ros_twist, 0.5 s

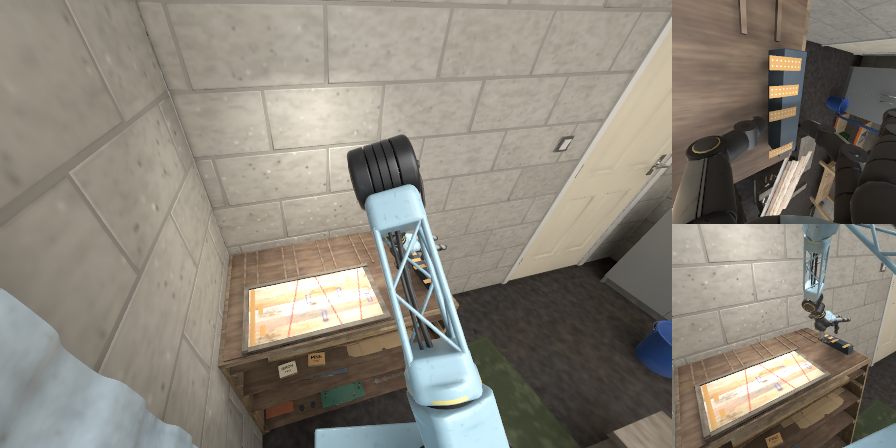R 757 -181 103, 14 -56 -82, 19 -79 58, 46, tips 0 -35 176, 30 124 157, 0 34 178, -30 125 157. Base. Camera 26 199 885, 79 -4 -61, -5 -100 0

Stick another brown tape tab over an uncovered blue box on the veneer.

twist: {linear: {x: 0.004, y: -0.020, z: -0.052}, angular: {x: 0.00, y: 0.00, z: -0.04}}
gripper: {position: 0.034}
thumb: {thumb_x: 0.000, thumb_y: 0.010, thumb_z: 0.000}
index: {index_x: 0.000, index_y: 0.000, index_z: 0.000}
middle: {middle_x: 0.000, middle_y: -0.015, middle_z: 0.000}
ring: {ring_x: 0.000, ring_y: 0.000, ring_z: 0.000}
cmd_vel: {linear: {x: 0.000, y: 0.000}, angular: {z: 0.000}}
